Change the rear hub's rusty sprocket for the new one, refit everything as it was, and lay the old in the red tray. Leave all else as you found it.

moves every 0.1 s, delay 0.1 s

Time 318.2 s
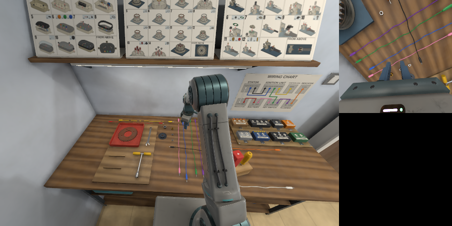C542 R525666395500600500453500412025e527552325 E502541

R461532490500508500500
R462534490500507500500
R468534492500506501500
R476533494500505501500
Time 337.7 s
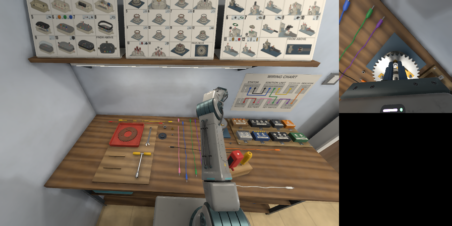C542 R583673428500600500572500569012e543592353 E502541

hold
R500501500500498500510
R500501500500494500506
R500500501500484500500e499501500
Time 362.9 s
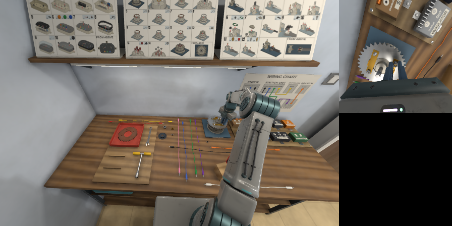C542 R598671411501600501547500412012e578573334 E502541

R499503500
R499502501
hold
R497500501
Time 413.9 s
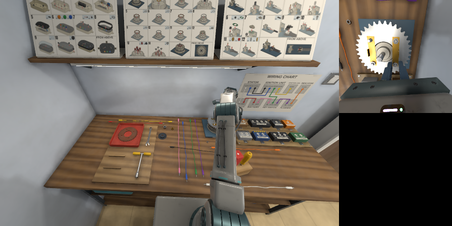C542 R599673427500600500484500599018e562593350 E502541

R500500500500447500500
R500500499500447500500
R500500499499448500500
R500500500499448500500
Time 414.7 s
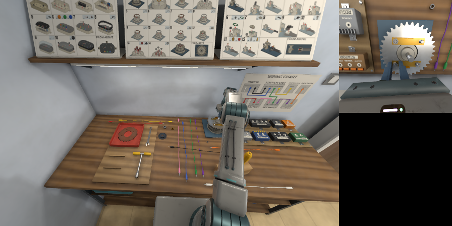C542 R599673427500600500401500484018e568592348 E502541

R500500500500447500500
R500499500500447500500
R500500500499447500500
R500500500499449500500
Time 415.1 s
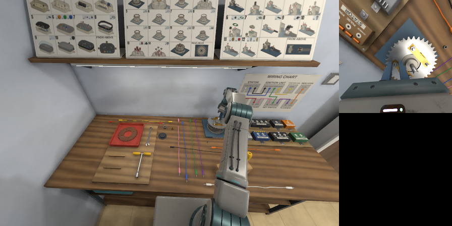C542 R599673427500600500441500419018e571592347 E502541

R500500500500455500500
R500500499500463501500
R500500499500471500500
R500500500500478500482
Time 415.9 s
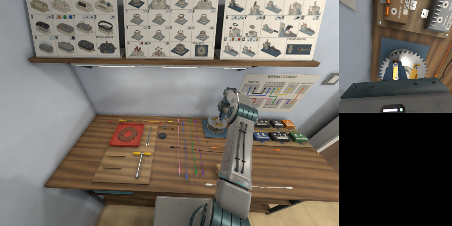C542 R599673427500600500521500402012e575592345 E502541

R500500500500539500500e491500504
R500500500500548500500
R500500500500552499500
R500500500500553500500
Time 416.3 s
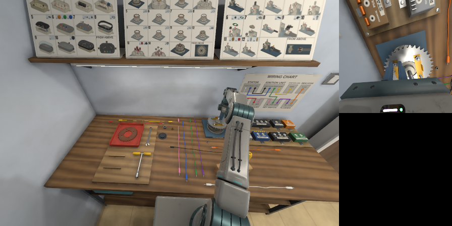C542 R599673427500600500467500406012e572592346 E502541

R500500500500553500500
R500500500500553500500
R500500500500553500500
R500500500500553499500
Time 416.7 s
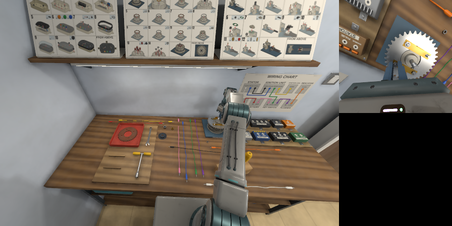C542 R599673427500600500415500448012e569592348 E502541

R500500500500552499500
R500500500500552500500
R500500500500553500500
R500500500500553500500
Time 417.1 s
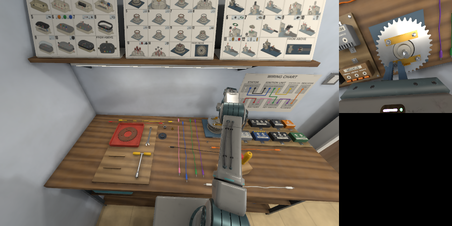C542 R599673427500600500405500532012e566593349 E502541

R500500500501553500500
R500500500500553499500
R500500500500553499500
R500500500500553500500
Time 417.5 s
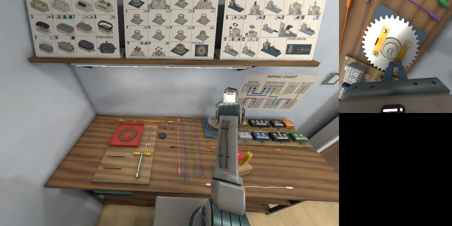C542 R599673427500600500456500590012e563593350 E502541

R500500500500553500500
R500500500500553499500
R500500500500553499500
R500500500501549499500
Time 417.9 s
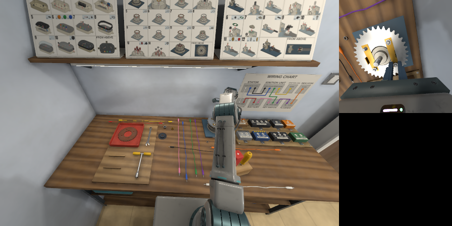C542 R599673427500600500523500597012e561595351 E502541

R500500500501531500500
R500500500500511500500
hold
R500500500500500500500
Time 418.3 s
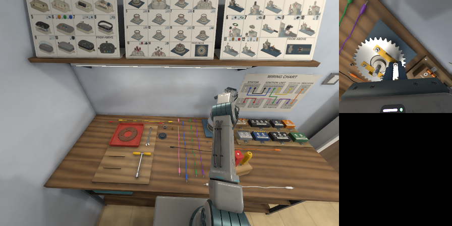C542 R599673427500600500572500570012e559595351 E502541

R500500501500500500510
R500500501500498500506
R501500500500494500500
R501500499500484500500
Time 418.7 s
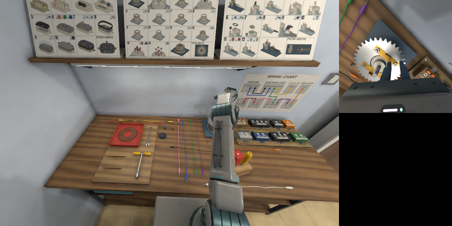C542 R599673427500600500571500571020e559595351 E502541

R500499499500473500500
R500500500500461500500
R500500500500452500500
R500500500500448500500
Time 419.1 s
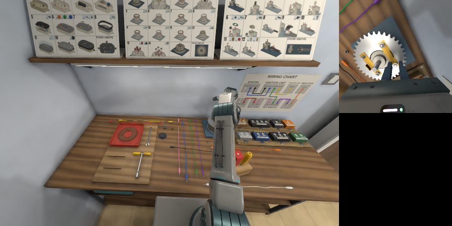C542 R599673427500600500540500592018e561594351 E502541

R500500500500448500500
R500500500500448500500e504499499
R499500500499447501500
R499499500499447500500
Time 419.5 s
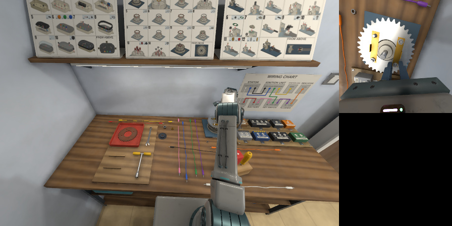C542 R599673427500600501465500594018e563593350 E502541

R500499500500447500500
R500500500500447500500
R500500499500448500500
R500500500499448500500
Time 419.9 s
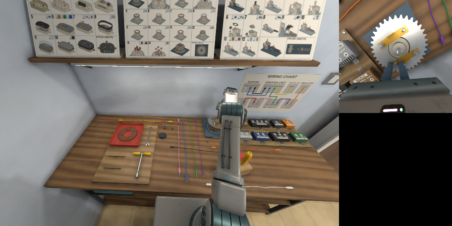C542 R599673427500600500409500541018e566592349 E502541

R500500500499447500500
R500501500500447501500
R500500499500448501500
R500499499500448500500
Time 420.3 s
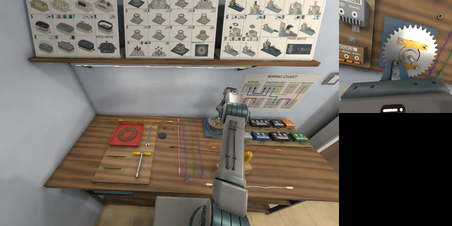C542 R599673427500600500403500474018e569592348 E502541

R500500500500447500500
R500500501500447500500
R501500500500449500500
R500500500500455500500
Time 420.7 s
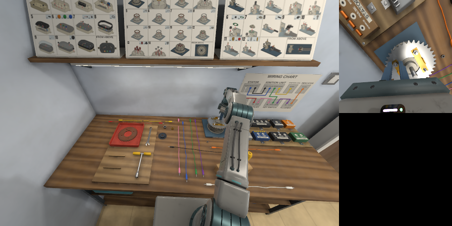C542 R599673427500600500449500414018e572592346 E502541

R500500500500463500500
R500500500500471500500
R499500500500478500482
hold
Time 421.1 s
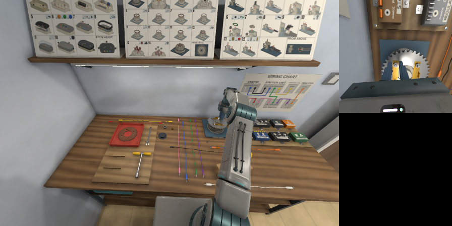C542 R599673427500600500513500401018e574592345 E502541

R500500500500502500500
R500500500500515500500
R500500500500527500500
R500500500500540500500
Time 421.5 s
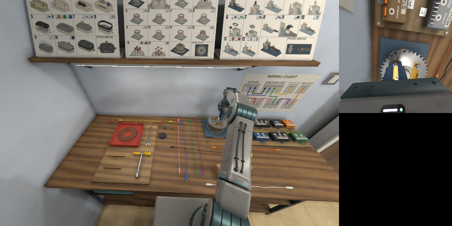C542 R599673427500600500518500402012e574592346 E502541

R500500500500548500500
R500500500500552500500
R500500500500553500500
R500500500500553499500
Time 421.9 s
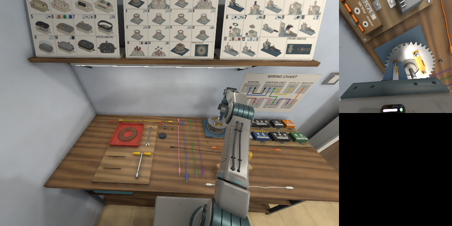C542 R599673427500600500459500409012e572592346 E502541

R500500500500553499500
R500500500500553500500
R500500500500553500500
R500500500500553500500
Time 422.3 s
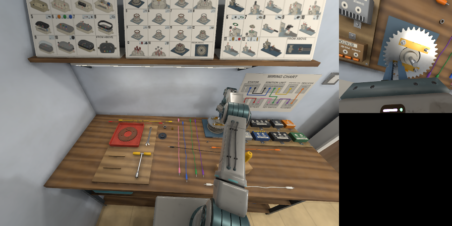C542 R599673427500600500406500465012e569592348 E502541

R500500500500553499500e489501504
R500500500500552499500
R500500500500552499500
R500500500500553500500
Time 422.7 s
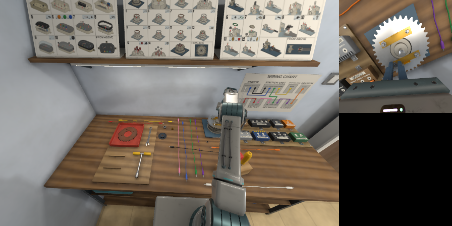C542 R599673427500600500413500550012e565593349 E502541

R500500500500553500500
R500500500500553499500
R500500500500553499500
R500500500500553499500
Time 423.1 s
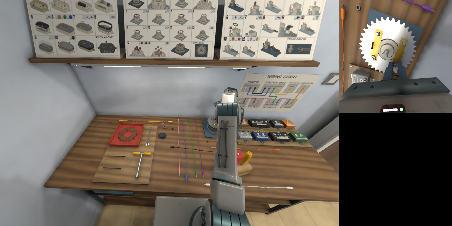C542 R599673427500600500474500597012e563594350 E502541

R500500500500553500500
R500500500501553500500
R500500500500549499500
R500500500500531499500
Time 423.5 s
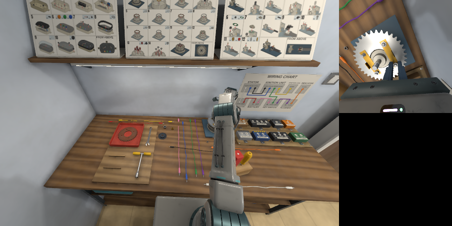C542 R599673427500600500541500591012e560595351 E502541

hold
hold
R500500500500500500500
hold
R500500500500500500510
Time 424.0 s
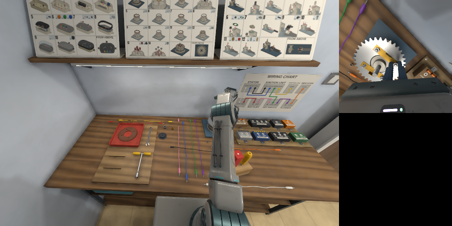C542 R599674427500600500572500570012e559595352 E502541

R500500500500498500506
R500500500500494500500
R501500500500484500500
R501500500500473500500
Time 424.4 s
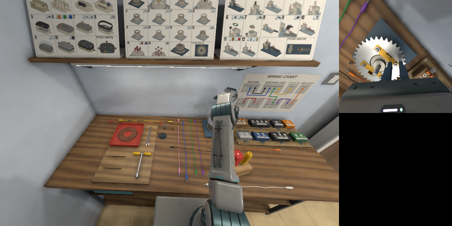C542 R599674427500600500569500573018e559595351 E502541

R500500500500461500500
R499500500500452501500
R500500500500448501500
R501500500500448500500
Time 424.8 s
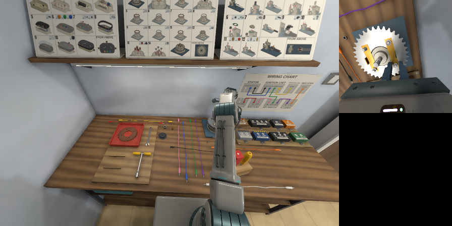C542 R599674427500600500512500599018e561594351 E502541

R500499500500448500500
R499499500499447500500
R500500500499447500500e503501499
R500501499500447500500
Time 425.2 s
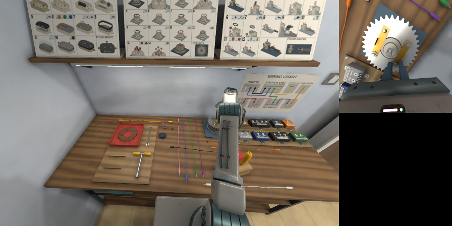C542 R599673427500600500439500579018e564593350 E502541

R499500500500448500500
R500499500500448500500
R501500500500447500500
R500500500499447500500
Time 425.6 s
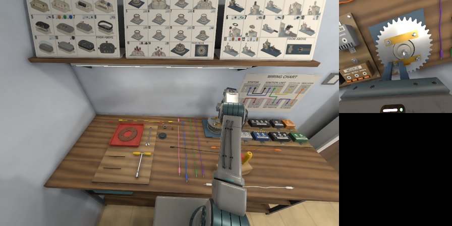C542 R599674427500600500401500514018e566592349 E502541

R499499500499448500500
R500500500500448501500
R500500499500447501500
R501500499500447500500
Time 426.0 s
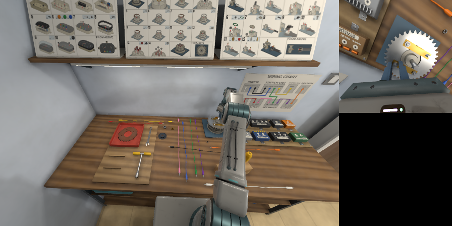C542 R599673427500600500420500440018e569592347 E502541

R499500500500447500500
R500500500500449500500
R500500500500455500500
R500500500500463500500
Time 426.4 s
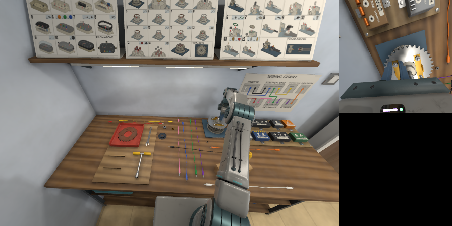C542 R599673427500600500484500401018e573592346 E502541

R500500500500471500500
R500500500500478500482
hold
R500500500500502500500
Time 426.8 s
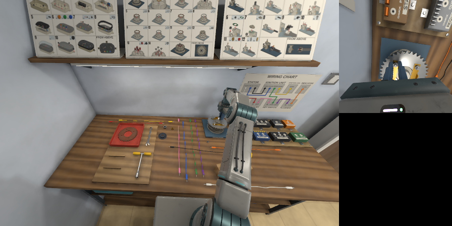C542 R599673427500600500523500403012e574592345 E502541

R500500500500515500500
R500500500500527500500
R500500500500540500500
R500500500500548500500
